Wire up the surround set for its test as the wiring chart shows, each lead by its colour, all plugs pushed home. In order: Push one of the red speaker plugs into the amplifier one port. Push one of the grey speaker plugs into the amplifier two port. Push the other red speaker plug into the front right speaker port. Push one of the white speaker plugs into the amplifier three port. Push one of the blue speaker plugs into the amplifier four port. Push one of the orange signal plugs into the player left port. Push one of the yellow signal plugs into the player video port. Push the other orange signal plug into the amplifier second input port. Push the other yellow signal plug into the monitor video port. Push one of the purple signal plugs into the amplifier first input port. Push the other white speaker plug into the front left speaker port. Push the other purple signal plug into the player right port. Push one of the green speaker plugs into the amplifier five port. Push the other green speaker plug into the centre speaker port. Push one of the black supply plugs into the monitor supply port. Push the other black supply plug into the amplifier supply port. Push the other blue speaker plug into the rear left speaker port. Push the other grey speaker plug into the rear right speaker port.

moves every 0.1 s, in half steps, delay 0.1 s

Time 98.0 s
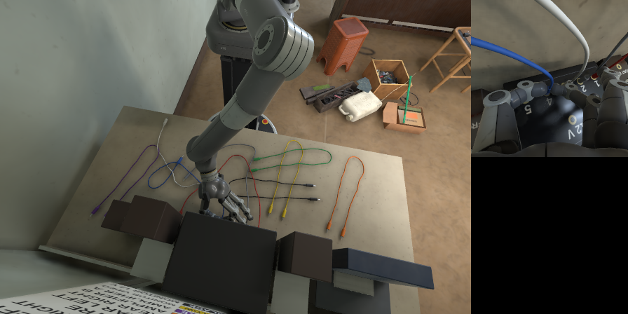C564 R489706280523565427593463496004t500484658i530596676m500511659r470598675e526579347

R498494483t500513493i500501499m500481489r500502499
R497496485t500505497i500513493m500493495r500513493
R498496489t500496500i500524485m500506500r500521487
R499498496500500500500t500492501m500511501r500521486
R500496500t500491501i500516489m500512502r500516487
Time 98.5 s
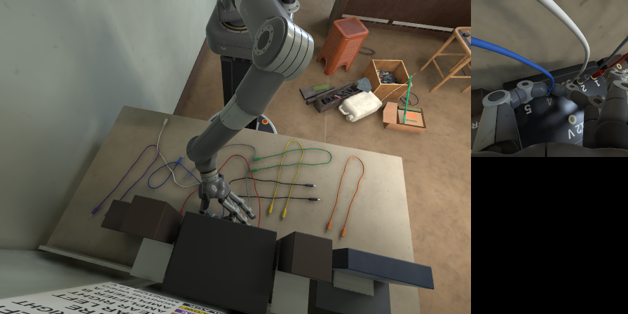C564 R489705280522564427593463496007t500483657i530612667m500513658r470612667e526579347

R502496509t500493500i500509493r500509492
R502486517t500497500m500503501e513490505
R505474522t500500499m500499500e517480508
R510466535t500501500e514464511
